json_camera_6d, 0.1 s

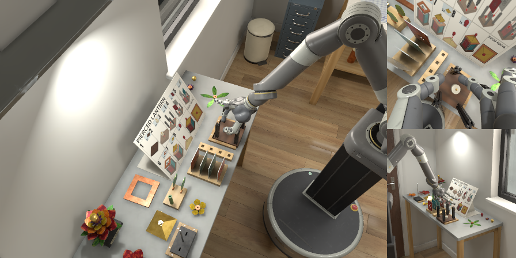R 147 -26 1361, -48 45 76, -13 -89 44, 31, tips 0 -28 176, 30 119 162, 0 26 178, -30 125 157. Base. Camera 2154, -3 -55 -84
{"arm": {"position": [0.147, -0.026, 1.361], "rotation": [-0.868, -0.113, -0.484, -0.130, -0.888, 0.440], "gripper": 0.031, "thumb": [0.000, -0.028, 0.176], "index": [0.030, 0.119, 0.162], "middle": [0.000, 0.026, 0.178], "ring": [-0.030, 0.125, 0.157]}, "base": [0.000, 0.000, 0.000]}

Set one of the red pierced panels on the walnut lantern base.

{"arm": {"position": [0.134, -0.015, 1.354], "rotation": [-0.863, -0.005, -0.505, -0.246, -0.868, 0.430], "gripper": 0.032, "thumb": [0.000, -0.029, 0.176], "index": [0.030, 0.124, 0.156], "middle": [0.000, 0.026, 0.178], "ring": [-0.030, 0.125, 0.157]}, "base": [0.000, 0.000, 0.000]}
